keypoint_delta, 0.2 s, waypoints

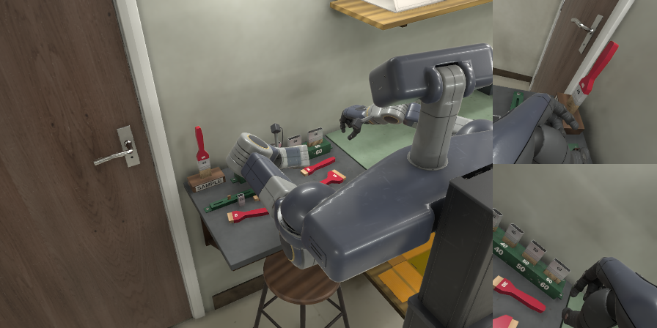R 282 798 1202, -14 95 26, -48 -30 83, 9, tips 16 30 125, 15 63 125, 6 43 74, -10 40 66, -22 39 59. L -82 863 1180, -39 44 81, 89 -5 45, 17, tips 15 -24 125, 15 -70 126, 6 -44 72, -10 -40 62, -21 -39 58. Base. Camera 959, -4 60 80, 100 7 0

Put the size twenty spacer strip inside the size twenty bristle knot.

R485498497496499499500502492t500502499i500499500m500501500r500500500l500500500 L474487477485501494488501489t500500500i500500500m500500502r500500502l500500501 B500500500
